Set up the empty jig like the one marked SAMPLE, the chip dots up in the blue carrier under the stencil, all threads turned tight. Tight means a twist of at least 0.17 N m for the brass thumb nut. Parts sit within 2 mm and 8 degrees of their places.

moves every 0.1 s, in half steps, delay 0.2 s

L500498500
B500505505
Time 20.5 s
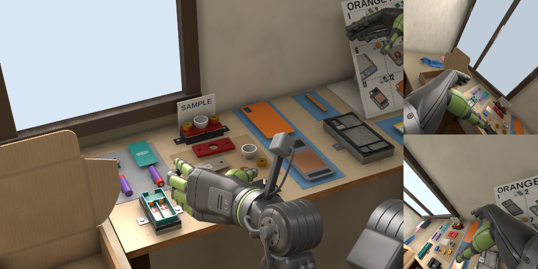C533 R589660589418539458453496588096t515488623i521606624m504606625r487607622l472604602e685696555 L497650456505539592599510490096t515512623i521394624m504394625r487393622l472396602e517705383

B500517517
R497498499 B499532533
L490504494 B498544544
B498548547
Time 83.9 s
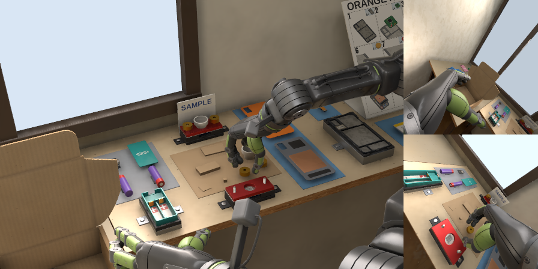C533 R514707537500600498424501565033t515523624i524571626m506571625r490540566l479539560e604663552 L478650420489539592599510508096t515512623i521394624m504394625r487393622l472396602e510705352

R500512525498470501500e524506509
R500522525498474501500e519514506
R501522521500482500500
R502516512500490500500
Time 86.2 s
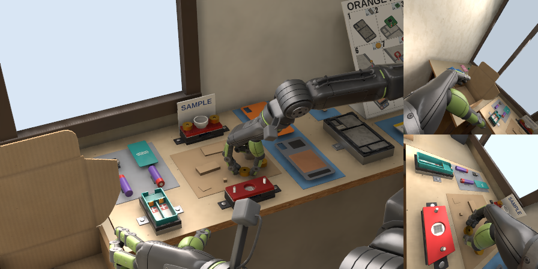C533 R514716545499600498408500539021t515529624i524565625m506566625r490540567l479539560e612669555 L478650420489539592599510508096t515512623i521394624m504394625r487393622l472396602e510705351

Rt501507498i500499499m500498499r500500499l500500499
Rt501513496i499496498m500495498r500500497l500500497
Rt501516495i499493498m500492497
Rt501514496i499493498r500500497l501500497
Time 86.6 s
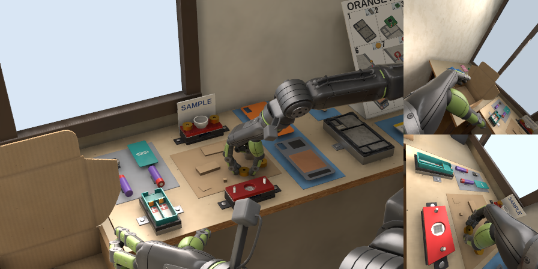C533 R514716545499600498408500539018t515531624i524564625m506565625r490540565l479539558e612669555 L478650420489539592599510508096t515512623i521394624m504394625r487393622l472396602e510705351

Ri499492498r500500497
Rr500500497l501500498
Rr500500497l500500498
Rr500500497l500500498
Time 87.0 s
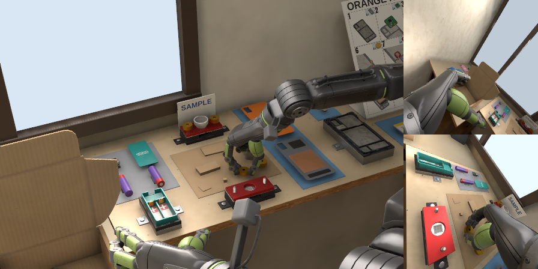C533 R514716545499600498408500539017t515532624i524563625m506564625r490540561l479539555e612669555 L478650420489539592599510508096t515512623i521394624m504394625r487393622l472396602e510705351

R502496499
R501488497r500501498l500501498
R501476496498494501500
R497466486498484501500
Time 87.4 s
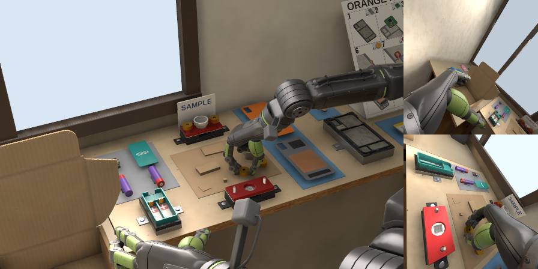C533 R514716545499600498408500539017t515532624i524563625m506564625r490540559l479539553e612669555 L478650420489539592599510508096t515512623i521394624m504394625r487393622l472396602e510705351

R494458477500476500500r500501499l500501499
R491454467501468502500
R490456465501464502500
R492470465500464500500r499501499l500501499
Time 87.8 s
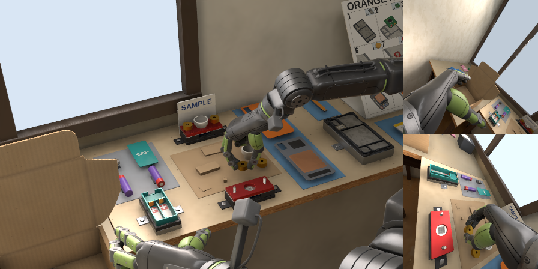C533 R513708541499600498404499526017t515532624i524563625m506564625r490541557l479541552e612666555 L478650420489539592599510508096t515512623i521394624m504394625r487393622l472396602e510705351

R492482465498466501500
R492492465498464501500
R490500465500464500500r500502499e481502494
R490504465500464500500
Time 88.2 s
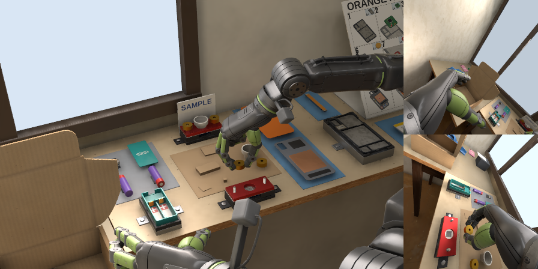C533 R510703533498600498400498500017t515532624i524563625m506564625r490542556l478542551e609665554 L478650420489539592599510508096t515512623i521394624m504394625r487393622l472396602e510705351

R493506467498466501500
R494508470498470501500
R494508477500476500500
R496504482501482502500
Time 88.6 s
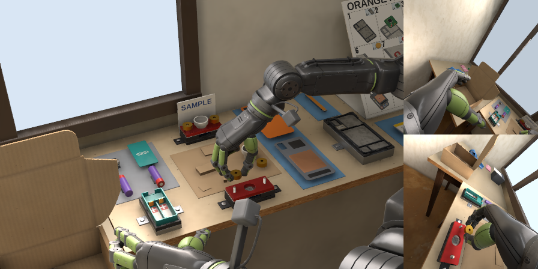C533 R508704525499600497404498472017t515532624i524563625m506564625r490543556l478542550e604667552 L478650420489539592599510508096t515512623i521394624m504394625r487393622l472396602e510705352

R499502490501488502500
R501500496
hold
hold
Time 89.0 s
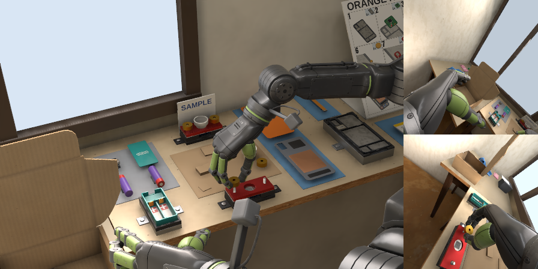C533 R507705522498600498407497463017t515532624i524563625m506564625r490543556l478542550e603668551 L478650420489539592599510508096t515512623i521394624m504394625r487393622l472396602e510705352

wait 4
R504498501
R504500501499498498500
R504506499
R502510499
R503508501
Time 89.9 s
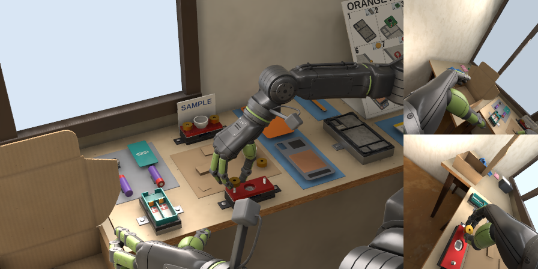C533 R508705522499600498407498463017t515532624i524563625m506564625r490543556l478542550e603669551 L478650420489539592599510508096t515512623i521394624m504394625r487393622l472396602e510705352

hold
hold
hold
R502502499
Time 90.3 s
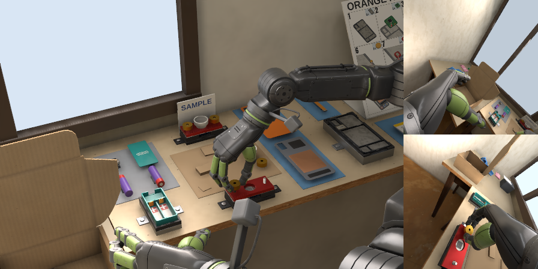C533 R507707522499600498407498462017t515532624i524563625m506564625r490543556l478542550e603669551 L478650420489539592599510508096t515512623i521394624m504394625r487393622l472396602e510705351

R502506499500504500500
R500504500500522500500
R500500500500544500500
R500498500500566500500
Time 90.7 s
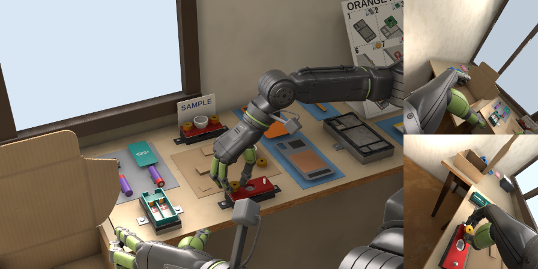C533 R507708522499600498406498465017t515532624i524563625m506564625r490543556l478542550e603670551 L478650420489539592599510508096t515512623i521394624m504394625r487393622l472396602e510705351

R500498500501580502500
R501498502500590500500
R499498503500598500500
R499498503500604500500
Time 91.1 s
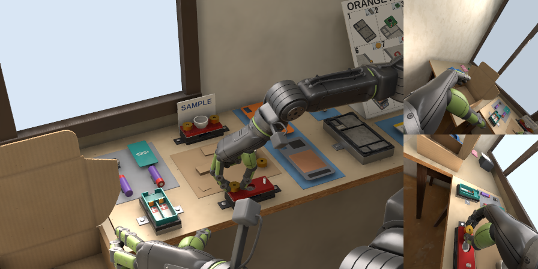C533 R507709522499600498403500523017t515532624i524563625m506564625r490543556l478542550e602666551 L478650420489539592599510508096t515512623i521394624m504394625r487393622l472396602e510705351

R501496502500608500500
R501498504500608500500
R501498504500610500500e420478441 Le502500499
R503498503500600500500t501508498i499497499m500496499e431454441
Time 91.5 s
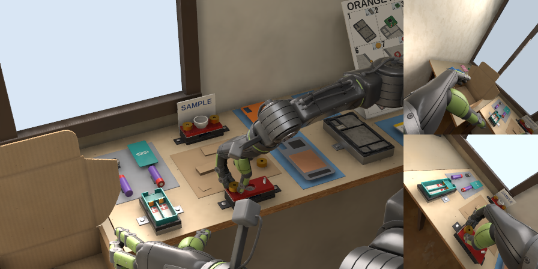C533 R507709522498600497446501584017t515531624i524563625m506564624r490543556l478542550e587665543 L478650420489539592599510508096t515512623i521394624m504394625r487393622l472396602e510705351

R504498505501578497500t500501500i500499500m500499500e446452447
R504498505499542498500t500498500i500502500m500502500e472466469
R503496503500492500500t500497500i500504500m500505500e504466499
R503498503500448500500t500495499i500507500m500507500r500499502l500499501e535470528
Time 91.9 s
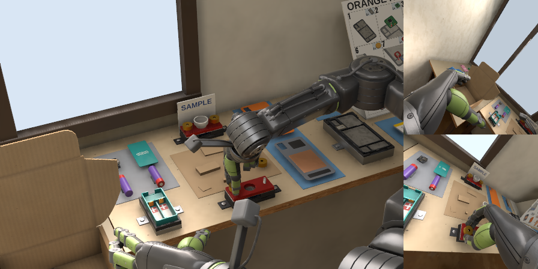C533 R507709522499600498498502600019t515529624i524563625m507563625r490543556l478542550e578658534 L478650420489539592599510508096t515512623i521394624m504394625r487393622l472396602e511705351

R503498501500414500500t500494500r500498504l500499503
R500500500498396501500i500504501r500496505l501498506
R499498498498390501500t500498500r500498506l501499504
R501498497500390500500i500501500r500500504
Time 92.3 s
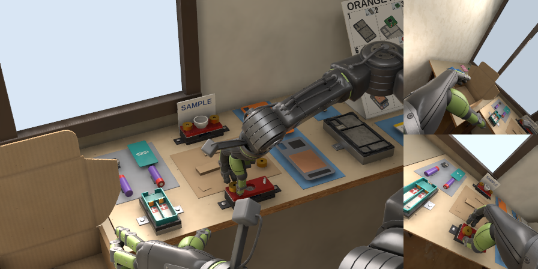C533 R507709522499600498456501590032t515523624i524570625m507570625r490542558l478541553e583653539 L478650420489539592599510508096t515512623i521394624m504394625r487393622l472396602e511705351

R501498497501394502500m500501501r500501503l500500502
R501498497499400503500r500500502
R500498500498408501500r500500502
R500498500498416501500r500500502l500500502
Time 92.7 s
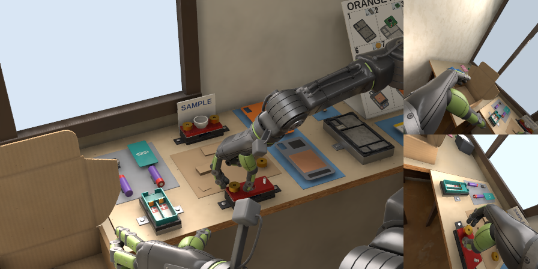C533 R507709522500600499405500532034t515522624i524571625m507571625r490541564l478540557e599656549 L478650420489539592599510508096t515512623i521394624m504394625r487393622l472396602e511705351

R500498500498418501500
R501500502499418503500
R500500500499416503500l501499501e478528491
R502500499500412500500
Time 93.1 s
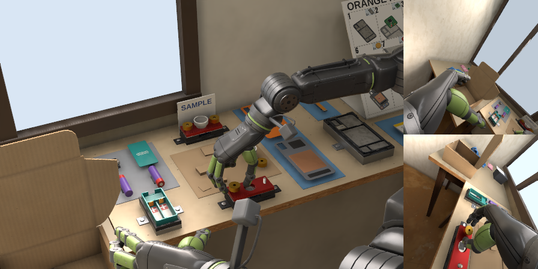C533 R507708522499600498407499464034t515522624i524571625m507572626r490540566l478540559e603664551 L478650420489539592599510508096t515512623i521394624m504394625r487393622l472396602e511705351

R502496499500404500500
R502498499499396503500
R502498499499392503500m500498499
R502500499501404502500t500510500i500490500m500494499
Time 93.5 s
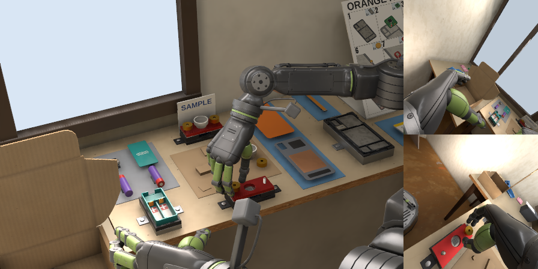C533 R507708522499600498443498418034t515522624i524571625m507572626r490540566l479539560e595667548 L478650420489539592599510508096t515512623i521394624m504394625r487393622l472396602e511705351

R502498499501424502500m500495500e420474428
R504498501502454499500t500504500i500495500m500496500
Rt500497500i500498500m500496500
R503500501t500501500i499500500m500498500
